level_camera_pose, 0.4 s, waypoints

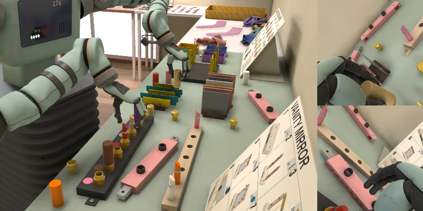R -74 402 736, 0 100 0, 92 0 -39, 38, tips 12 14 104, 20 65 105, 5 65 105. L 72 387 1043, 0 100 0, -90 0 44, 19, tips 13 -23 104, 20 -54 105, 6 -54 105. Base. Camera 513, 1 43 90, 100 -1 0
R482601434500600500592500461038t500500500i500500500m500500500 L518597511500600500410500544019t500500500i500500500m500500500 B500500500

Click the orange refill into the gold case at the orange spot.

R507600406500600500592500461039 L500590476500600500412500548004t501489497i499507498m500505498
